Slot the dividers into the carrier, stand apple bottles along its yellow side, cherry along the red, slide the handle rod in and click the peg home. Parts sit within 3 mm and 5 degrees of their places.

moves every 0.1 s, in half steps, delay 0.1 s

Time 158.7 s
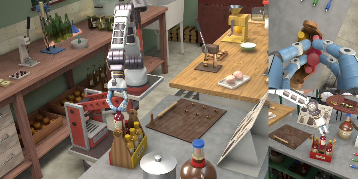C526 R460708619493589454401499512012t518484644i518512643m482518647r482481646e474620737

Rt500518492i500475487m500468483r500532483
Rt500523489i500469482m500462478r500538478
Rt500514492i500480488m500463478
Rt500507497i500490495m500471485r500529485
Rt500501500i500499500m500480491r500520491
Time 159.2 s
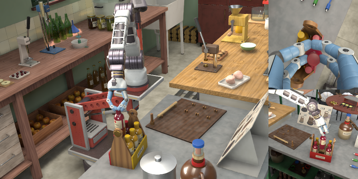C526 R460708619493589454401499512000t518492641i518502639m482517646r482483646e474620737

Rt500494502i500508504m500489496r500510496
Rt500489504i500515506m500497499r500503499
hold
Rt500505498i500494497m500483493r500518493
Rt500519491i500475486m500468483r500532483
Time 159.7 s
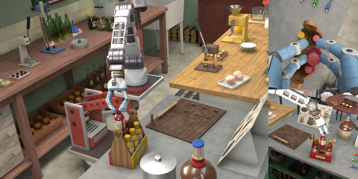C526 R460708619493589454401499512017t518482645i518515645m482519647r482481647e474620737

Rt500523488i500469481m500462477r500538477
Rt500514492i500481488m500463478r500537478
Rt500507497i500490495m500471485r500529485
Rt500501500i500499500m500480491r500520491
Rt500494502i500508504m500489496r500510496
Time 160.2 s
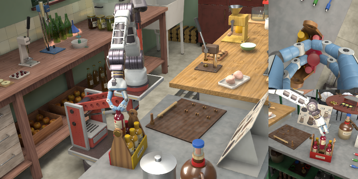C526 R460708619493589454401499512000t518491642i518503639m482517646r482483646e474620737

Rt500489504i500515506m500497499r500503499
Rr500503499
Rt500504499i500494498m500482493r500518493
Rt500519491i500475486m500468483r500532483
Rt500523488i500469481m500462477r500538477
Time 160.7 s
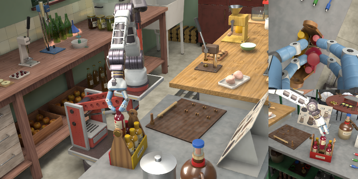C526 R460708619493589454401499512007t518486644i518509643m482518646r482482646e474620737

Rt500514492i500480488m500463478r500537478
Rt500508496i500489494m500469484r500531484
Rt500502499i500498499m500478490r500522490
Rt500495502i500507503m500488495r500513495
Rt500489504i500515506m500497499r500503499
Rt500492503i500511505m500494498r500506498
